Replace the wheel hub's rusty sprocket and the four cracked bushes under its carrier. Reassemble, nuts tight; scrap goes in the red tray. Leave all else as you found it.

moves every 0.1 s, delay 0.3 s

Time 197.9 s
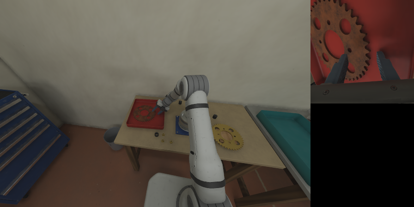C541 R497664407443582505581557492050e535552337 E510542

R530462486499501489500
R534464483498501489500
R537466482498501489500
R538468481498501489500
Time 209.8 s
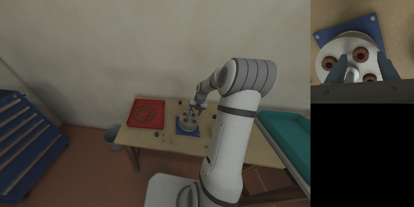C541 R570643382500600500593500464052e553528310 E510542

R500500500500501500500
hold
hold
R500500500500500500460
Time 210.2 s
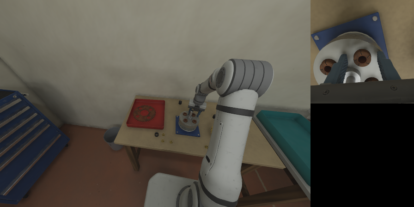C541 R570645382500600500593500464052e553529312 E510542

R500500500500500500460
R500500500500500500460
R500500500500500500460
R501500500500500500462
hold
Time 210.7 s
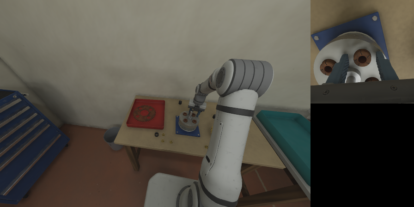C541 R570645382500600500593500463043e553529312 E510542

R500500500
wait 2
R500494500
R500487500
R500481500
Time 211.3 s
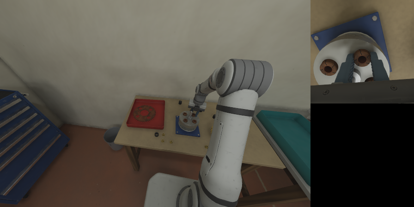C541 R570645382500600500593500463028e553529312 E510542

R500475500
R500473500
R500467499
R500478499
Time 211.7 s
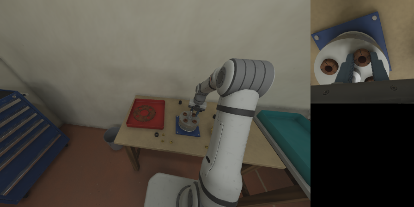C542 R570645382500600499593500463028e552528310 E510542

R500500499
R500511500
hold
hold
